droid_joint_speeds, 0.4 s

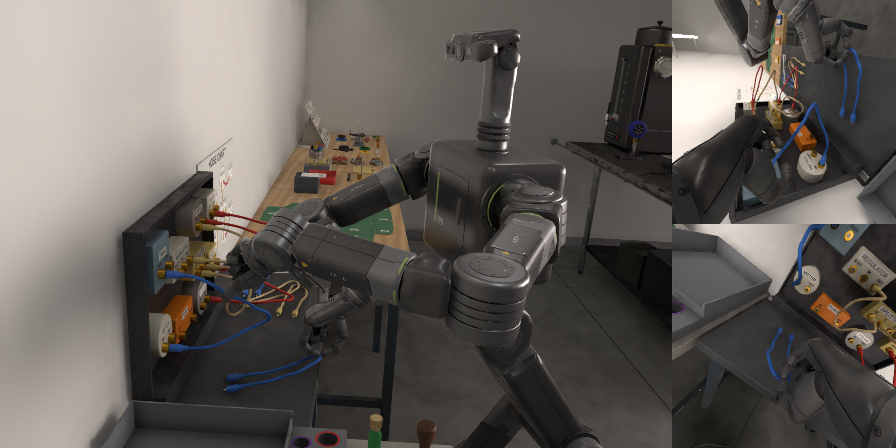R joints 64 11 -100 118 20 -105 115, 344 39 885, 10 8 -99, 98 -16 9, 0, tips 18 38 107, 21 53 109, 6 45 63, -10 43 56, -22 42 51. L joints 84 53 -81 97 118 -46 -99, 531 130 1077, 65 -30 -70, 42 91 0, 13, tips 17 -27 106, 17 -67 108, 6 -43 74, -10 -40 66, -22 -39 60. Torso joints 347. Base. Camera 586 1119 1513, -23 -93 -29, -97 22 4

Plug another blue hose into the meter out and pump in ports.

[-0.19, 0.01, -0.13, -0.24, -0.08, 0.29, 0.04, 1.00, 0.000, 0.000, 0.000, -0.002, 0.000, 0.000, 0.000, 0.000, 0.000, 0.000, 0.000, 0.000, 0.000, 0.000, 0.000, 0.00, 0.00, 0.00, 0.00, 0.00, 0.00, 0.00, 0.86, 0.000, 0.000, 0.000, 0.000, 0.000, 0.000, 0.000, 0.000, 0.000, 0.000, 0.000, 0.000, 0.000, 0.000, 0.000, 0.000, 0.000, 0.000, 0.000]
